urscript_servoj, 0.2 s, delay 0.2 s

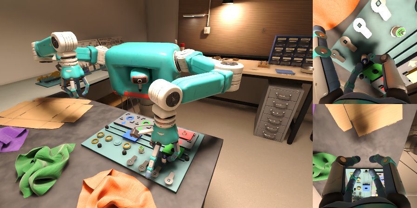R joints 97 47 -62 100 102 -102 -49, 446 -123 952, 1 -1 -100, -58 82 -1, 32, tips 0 -23 123, 23 0 123, 0 23 123, -23 0 123. L joints 81 59 -66 80 -89 92 -62, 559 313 840, 0 -1 -100, -16 -99 0, 21, tips 0 17 123, 96 0 108, 0 -17 123, -97 0 108. Torso joints 306. Base. Camera 919 432 1221, -83 -33 -46, -36 93 -3
servoj([1.7001, 0.8191, -1.0809, 1.7518, 1.7730, -1.7794, -0.8592]) # right
rq_move(189) # right
set_thumb([0.000, -0.023, 0.123]) # right
set_index([0.023, 0.000, 0.123]) # right
set_middle([0.000, 0.023, 0.123]) # right
set_ring([-0.023, 0.000, 0.123]) # right
servoj([1.4205, 1.0349, -1.1524, 1.3943, -1.5543, 1.5982, -1.0755]) # left
rq_move(212) # left
set_thumb([0.000, 0.017, 0.123]) # left
set_index([0.096, 0.000, 0.108]) # left
set_middle([0.000, -0.017, 0.123]) # left
set_ring([-0.097, 0.000, 0.108]) # left
set_torso([0.306])
set_base([0.000, 0.000, 0.0000])

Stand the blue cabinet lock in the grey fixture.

servoj([1.4081, 1.0320, -1.1556, 1.3973, -1.5621, 1.5853, -1.0737]) # left
set_middle([0.000, -0.017, 0.124]) # left
